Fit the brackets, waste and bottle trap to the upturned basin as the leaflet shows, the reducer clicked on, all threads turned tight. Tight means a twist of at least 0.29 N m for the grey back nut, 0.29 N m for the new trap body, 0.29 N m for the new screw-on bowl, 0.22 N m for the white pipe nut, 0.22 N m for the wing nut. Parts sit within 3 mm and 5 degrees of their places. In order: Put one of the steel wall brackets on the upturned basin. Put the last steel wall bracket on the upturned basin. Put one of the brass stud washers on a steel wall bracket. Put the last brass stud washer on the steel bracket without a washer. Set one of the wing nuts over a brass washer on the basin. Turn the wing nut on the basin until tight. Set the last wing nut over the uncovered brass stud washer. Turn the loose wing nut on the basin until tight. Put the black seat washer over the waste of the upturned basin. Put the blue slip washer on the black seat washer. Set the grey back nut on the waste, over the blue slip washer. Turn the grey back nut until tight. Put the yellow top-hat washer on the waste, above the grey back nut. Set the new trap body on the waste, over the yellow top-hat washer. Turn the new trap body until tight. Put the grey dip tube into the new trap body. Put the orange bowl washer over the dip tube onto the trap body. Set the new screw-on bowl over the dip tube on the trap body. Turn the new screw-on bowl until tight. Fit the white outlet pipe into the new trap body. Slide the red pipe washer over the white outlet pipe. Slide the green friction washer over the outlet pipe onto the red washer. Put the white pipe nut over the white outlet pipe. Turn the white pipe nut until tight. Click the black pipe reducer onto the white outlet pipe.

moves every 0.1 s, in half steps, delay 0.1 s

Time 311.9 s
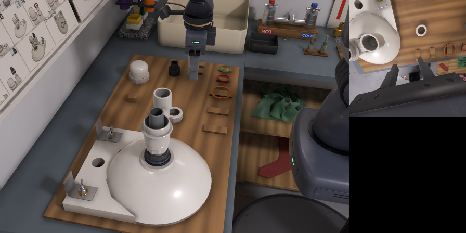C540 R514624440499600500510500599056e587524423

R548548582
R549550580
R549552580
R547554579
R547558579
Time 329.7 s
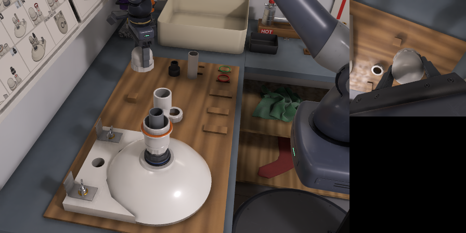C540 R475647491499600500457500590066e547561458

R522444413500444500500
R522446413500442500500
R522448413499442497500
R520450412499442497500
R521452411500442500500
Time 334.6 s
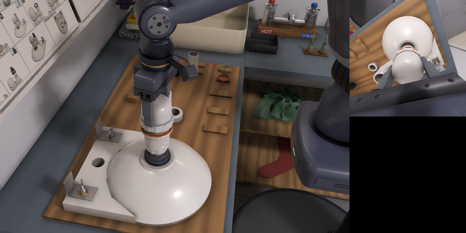C540 R490625397500600500459499409066e568534415

hold
R502502501
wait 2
R502500501500546500500
R502500501500592500500
R502500501500608500500
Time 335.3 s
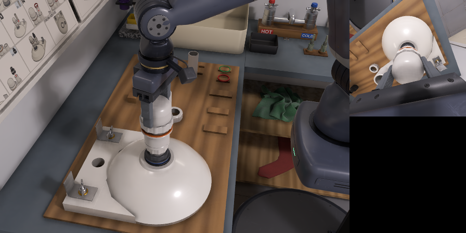C540 R490625397500600500438500421066e567534414

R502500501500610500500
R502500501500610500500
R502500501500612500500
R502500501500612500500
R502500501500612500500
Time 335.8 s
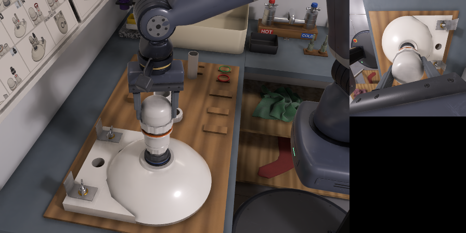C540 R490625397500600500400500502066e567534414

R502500501500612500500
R501500503500612500500
R501500503500612500500
R501500503500610500500
R501500503500612500500
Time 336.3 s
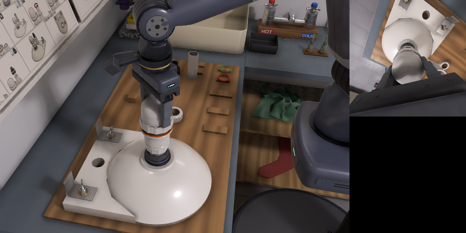C540 R490626397500600500461500592066e567535414

R502500501502612501500
R502500501502612501500
R502500501502612501500
R501500503502612501500
R501500503502612501500
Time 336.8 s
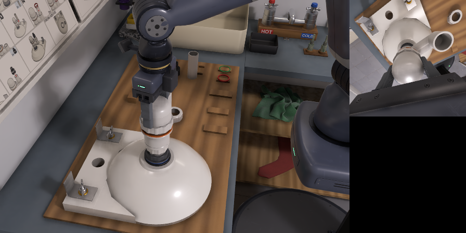C540 R490626398500600500552500586066e567535414

R502500501502612501500
R502500501502610501500
R502500501502612501500
R502500501502610501500
R502500501502612501500
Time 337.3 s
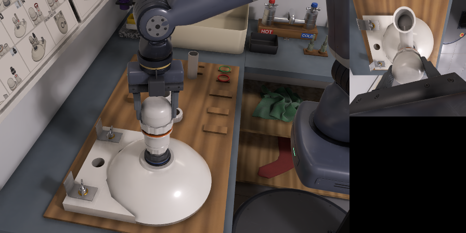C540 R490626398500600499599500488066e567535415

R502500501502612501500
R502500501502610501500
R502500501502606501500
R502500501502566501500
hold
